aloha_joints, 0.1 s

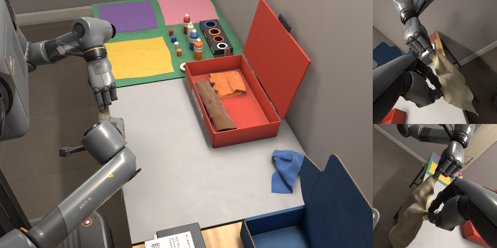R joints -20 69 -1 136 -83 57 128, 303 -137 177, 4 15 -99, 21 96 16, 0, tips 15 39 123, 24 54 125, 6 45 63, -14 43 56. L joints -3 27 -15 134 -117 87 138, 308 25 176, 2 -16 -99, -13 98 -16, 0, tips 17 -39 122, 24 -54 123, 6 -45 63, -14 -43 56. Torso joints 691. Base. Camera 300 -844 971, 20 67 -72, 96 -28 1
[-0.054, 0.468, -0.256, 2.340, -2.038, 1.517, 2.415, 0.00, 0.017, -0.039, 0.122, 0.024, -0.054, 0.123, 0.006, -0.045, 0.063, -0.014, -0.043, 0.056, -0.347, 1.208, -0.010, 2.368, -1.451, 0.992, 2.237, 0.00, 0.015, 0.039, 0.123, 0.024, 0.054, 0.125, 0.006, 0.045, 0.063, -0.014, 0.043, 0.056, 0.691, 0.000, 0.000, 0.000]

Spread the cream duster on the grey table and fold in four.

[-0.071, 0.481, -0.298, 2.304, -2.084, 1.487, 2.388, 0.00, 0.018, -0.045, 0.120, 0.024, -0.049, 0.121, 0.006, -0.045, 0.063, -0.013, -0.043, 0.056, -0.315, 1.206, -0.099, 2.339, -1.516, 0.967, 2.235, 0.00, 0.018, 0.048, 0.120, 0.024, 0.045, 0.121, 0.006, 0.045, 0.063, -0.013, 0.043, 0.056, 0.691, 0.000, 0.000, 0.000]
